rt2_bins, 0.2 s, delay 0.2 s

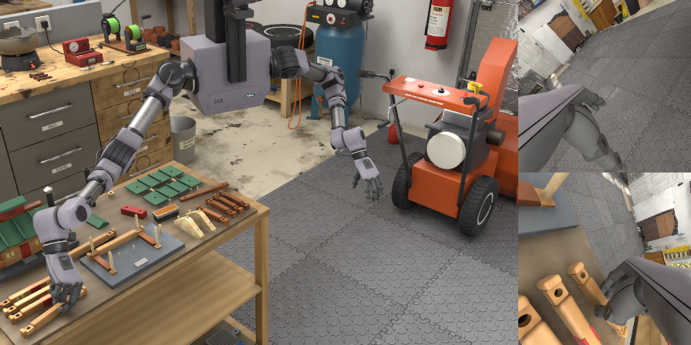R 565 -712 773, 15 -46 -88, 85 52 -12, 16, tips 15 31 125, 22 62 126, 5 61 126, -11 40 66, -27 38 60. L 303 443 669, 0 0 -100, -100 0 0, 96, tips 15 12 123, 26 -105 124, 5 -106 125, -16 -106 122, -40 -102 103. Base. Camera 1726 -664 1755, -79 36 -49, 42 91 -1

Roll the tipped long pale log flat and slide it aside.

0 130 132 132 128 128 124 255 129 133 124 127 124 126 128 124 126 128 128 127 128 128 127 128 128 128 128 128 128 0 128 128 128 128 128 128 128 128 128 128 128 128 128 128 128 128 128 128
